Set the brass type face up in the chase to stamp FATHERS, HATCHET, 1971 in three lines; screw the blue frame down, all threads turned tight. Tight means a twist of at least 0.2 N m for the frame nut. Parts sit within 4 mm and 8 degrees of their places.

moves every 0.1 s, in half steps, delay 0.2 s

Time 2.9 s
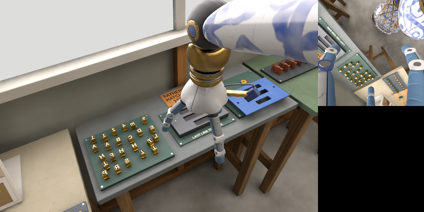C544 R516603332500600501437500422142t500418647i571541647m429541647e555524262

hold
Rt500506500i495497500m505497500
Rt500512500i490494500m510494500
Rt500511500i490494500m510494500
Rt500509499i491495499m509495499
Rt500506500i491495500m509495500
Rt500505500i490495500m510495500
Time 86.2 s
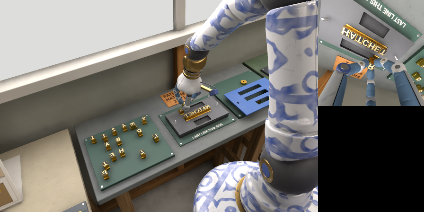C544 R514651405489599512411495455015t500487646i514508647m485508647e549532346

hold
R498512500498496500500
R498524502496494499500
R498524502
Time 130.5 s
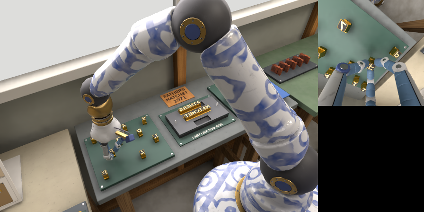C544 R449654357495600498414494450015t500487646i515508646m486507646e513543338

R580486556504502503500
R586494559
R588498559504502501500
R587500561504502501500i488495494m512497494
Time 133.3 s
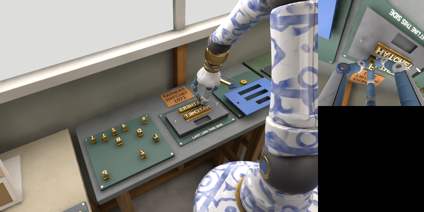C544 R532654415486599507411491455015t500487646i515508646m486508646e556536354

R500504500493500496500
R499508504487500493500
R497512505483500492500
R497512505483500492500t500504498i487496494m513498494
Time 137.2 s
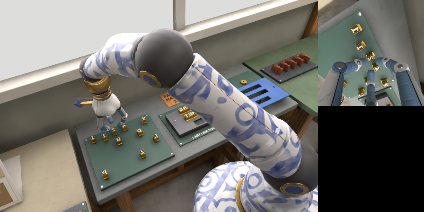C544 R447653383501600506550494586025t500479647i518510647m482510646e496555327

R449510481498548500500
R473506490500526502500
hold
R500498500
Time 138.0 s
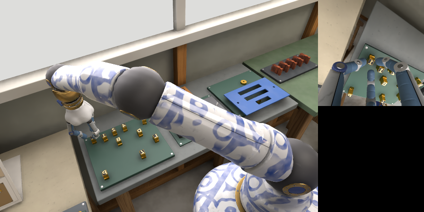C544 R427654375504600503591495542025t500479647i518510647m482510646e485569325

R502524498
R500522498500498500500
R500514500
hold
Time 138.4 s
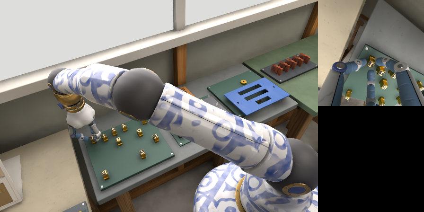C544 R427658375504600503589495545025t500479647i518510647m482510646e485570326

hold
R502500500
Rt500503500i497499500m501499501
Rt500505500i495498500m503498501
Rt500505500i495498500m504498500
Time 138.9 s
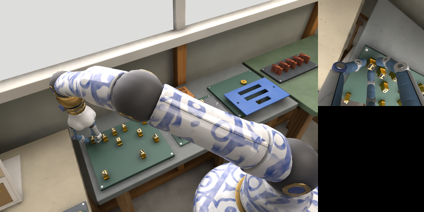C544 R427660375504600503589495545025t500480647i518510647m482510646e485570326

Rt500505500i495497500m505497500
Rt500505500i500500499m501500500
Rt500501499i497498498m503499498
Rt500504497i492496496m508496496
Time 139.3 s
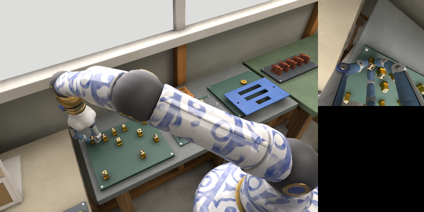C544 R427660375504600503589495545018t500485647i515509647m484509647e485570326

Rt500507496i488493494m512493494
R500494500t500508496i487494494m513493494
R500472500
R504452501
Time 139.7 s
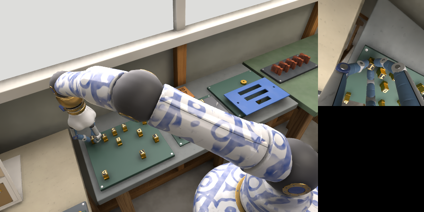C544 R427660375504600503589495545015t500486646i514507646m485508647e485570326

R530452504
R560466508502500500500m513495494
R587478514
R605486518504500501500
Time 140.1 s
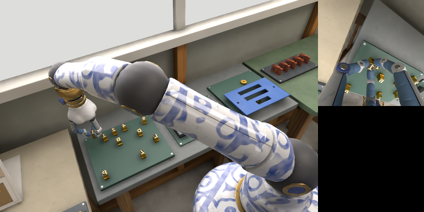C544 R431652376504600503589495545015t500486646i514507646m485507647e487566325

R610494521504500501500
R610496519504500501500
R610498519504500501500
R610498519504500501500
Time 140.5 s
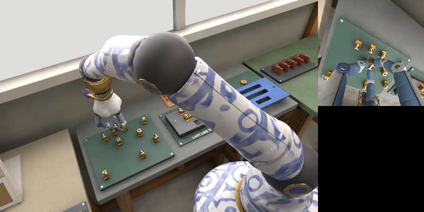C544 R450650379502600505589495545015t500487646i514507646m485508647e497551322

R612500519504500501500
R612500519i487496494
R610498519504500501500
R609498519
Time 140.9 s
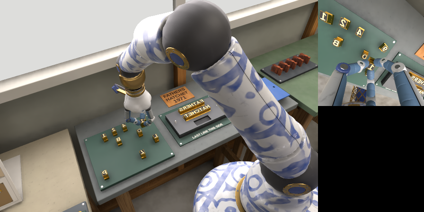C544 R473650383501600508589496545015t500487646i514507646m485508647e509541322

R610498519504500501500
R609500519504500501500
R609500519504500501500
R609500519504500501500
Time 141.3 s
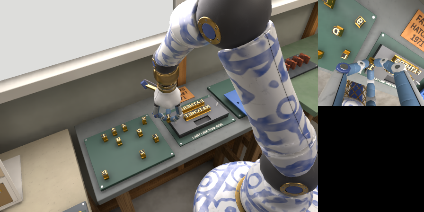C544 R500650388499599511589496545015t500487646i514508646m485508647e521534324

R610500519
R607502518504500499500
R585504516
R557504510502502500500
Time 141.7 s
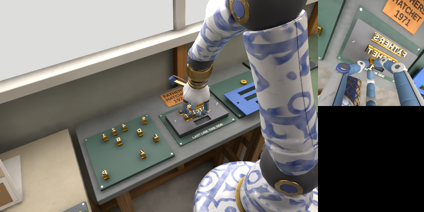C544 R523650392498599514589496545015t500487646i514508646m485508647e533530327

R529502506
hold
R500500500
R500500500500500498500
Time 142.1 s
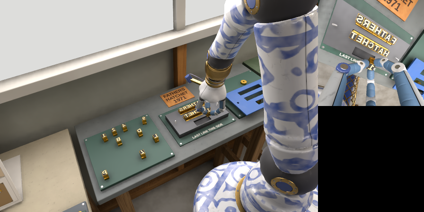C544 R533650394497599515590496544015t500487646i514508646m485508647e538529329

R500500500
hold
hold
hold
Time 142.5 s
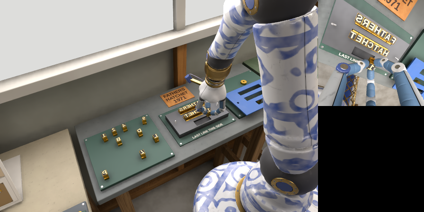C544 R534651394498599515590495544015t500487646i514508646m485508647e538529329

R500512502503498496500t500506497i487496494m514495493
R500524502503498495500
R500526502501498496500
R504520501
R504512499
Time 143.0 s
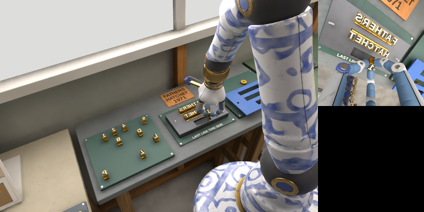C544 R533653394500599517589492545015t500487646i514508646m485508647e536530331

R503506496
R500504498495500497500
R497506504487500493500
R496510507484500490500
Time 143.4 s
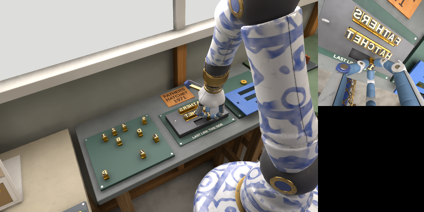C544 R534656394500599517589492545015t500487646i514508646m485508647e534531333

R498512508484500490500
hold
R500502502496500499500
hold
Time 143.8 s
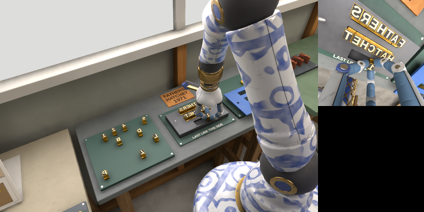C544 R534658395506600506588491546015t500487646i514508646m485508647e528535338

hold
Rt500504499i490498496m511496495
Rt500501500i497499499m504499499
Rt500499500i501500500m499500500
Ri501501500m499501500
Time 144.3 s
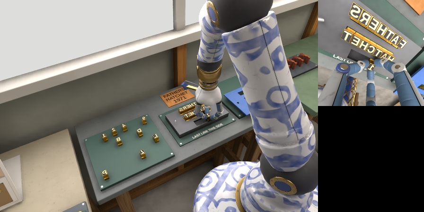C544 R534658395507600504588492546015t500487646i514508646m485508647e527535338

Rt500498500i501501500m499501500
Rt500497500i502502500m499501500
Rt500497499i504502500m498502499
Ri504503500m498502499
Rt500499500i505503501
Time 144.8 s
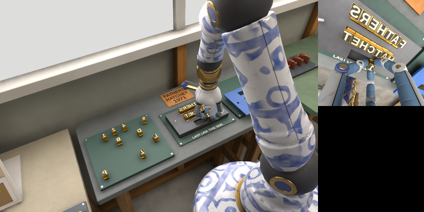C544 R534658395507600504588492546019t500484646i515508646m482509647e527535338

Rm500500501
R500498502i505502502
R500484502i506502502m501500500
R496470501i506502502e500490480
R475472501500504500500i502501501e490496480
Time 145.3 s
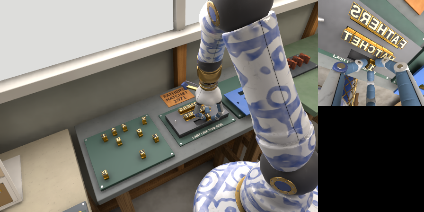C544 R534658395507600505588492546023t500482646i516510645m481510647e527535338

R451484502500508500500t500498500i499500500
R428494501498510500500i497499499
R414496500498512502500t500498501
R405498503500512502500
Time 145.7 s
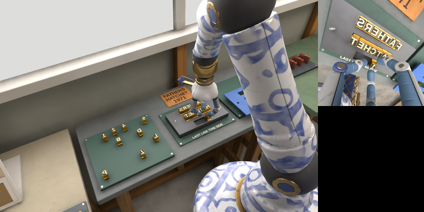C544 R528653396507600505589492544026t500482646i521512647m482510647e526534334

R405498503500512502500
R405500503500512502500t500499500
R408500501500514502500
R408500501500514502500
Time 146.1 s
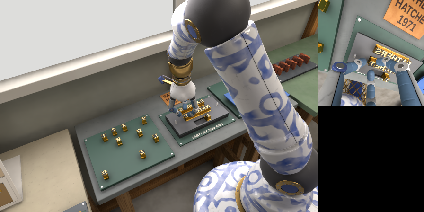C544 R509653396507600503593493536026t500480647i518511646m482510646e517538332

R405500503500512502500
R405504503500512502500
R408506501499512504500
R428508501500510502500
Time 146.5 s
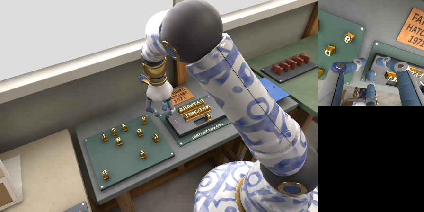C544 R492653396506600502596493528027t500479647i518511646m482510646e507544331

R451506502500506502500
R475504501
hold
hold
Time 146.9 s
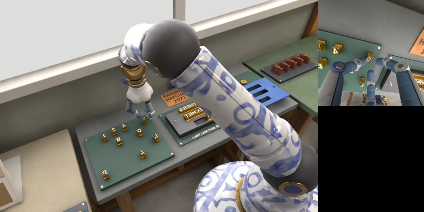C544 R475654396506600501598494520027t500479647i518511646m482510646e500551332

hold
R500510500
R500520500502502500500
R500526500
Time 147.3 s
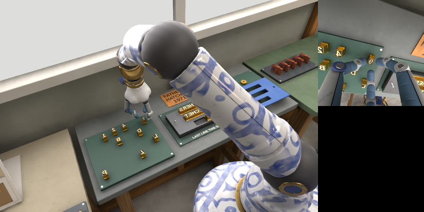C544 R473654396505600501598495520027t500479647i518511646m482510646e500552332

R500524500
R500516500
hold
hold
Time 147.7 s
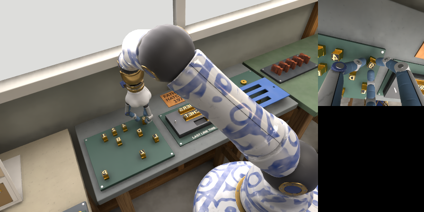C544 R473659396505600501598495519027t500479647i518511646m482510646e498554333

R502498500
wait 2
Rt500505500i496498500m504498500
hold
Rt500505500i496498500m504498500
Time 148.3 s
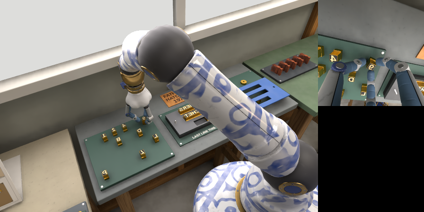C544 R473660396505600502598495519027t500479647i518511646m482510646e498554333

Rt500505500i500499500m501500500
Rt500505500i501500500
Rt500501499i498499499m502499499
Rt500502498i493496497m507496497
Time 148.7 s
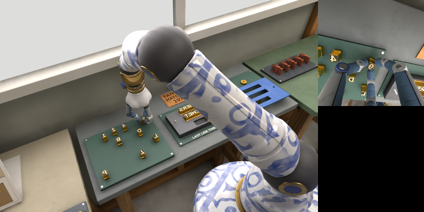C544 R473660396505600502598495519019t500485647i516509647m484509647e498554333

Rt500505497i488494495m511494495
Rt500508496i488494494m512494494
hold
R500486500i489495495
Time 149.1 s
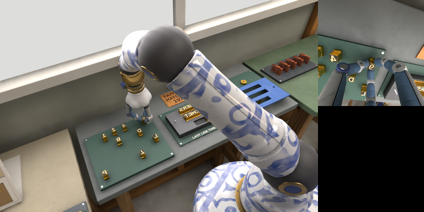C544 R473660396505600502598495519016t500486646i515508646m485508647e498554333

R500460500t500506497
R515448497500498500500
R542460494502494500500
R571474494504490503500
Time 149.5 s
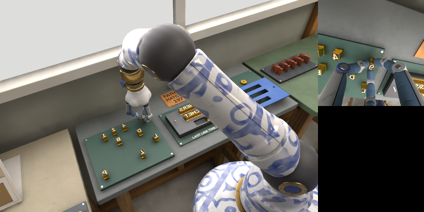C544 R473656396505600502598495519015t500487645i515507646m485507646e499552332

R593484493505488503500
R604492491508486502500
R604496491508486502500
R606498491508486502500
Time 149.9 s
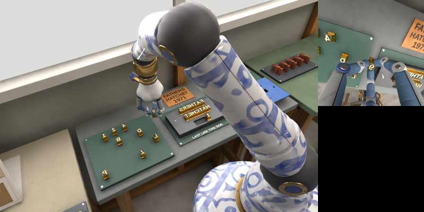C544 R486650395503600505597496525015t500487645i515507646m485507646e509542329

R608500490506486501500
R606500489506484499500
R606502491508484500500
R591504493508488500500
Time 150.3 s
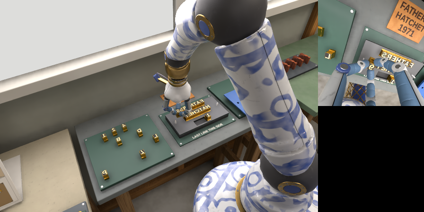C544 R508650394500599511594496535015t500487645i515507646m485507646e523534328

R569504494504492499500
R542504496502494498500
hold
hold
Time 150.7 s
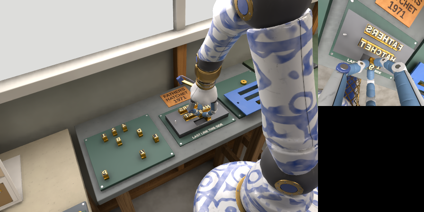C544 R528651392498599516590495543015t500487645i515507646m485507646e535529327

hold
hold
R502512500500502498500
R502522500
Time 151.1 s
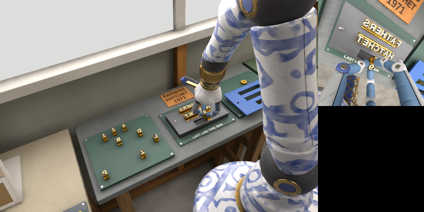C544 R530651392498599516589494544015t500487645i515507646m485507646e536529328

R502524502500500498500
R504520501
R502512498
R502506498
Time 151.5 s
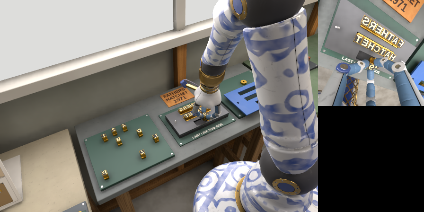C544 R530655392500599516590493544015t500487645i515507646m485507646e534530330

R500504500495500497500
R499506504487502493500
R498510508484500490500
R498512508483500492500
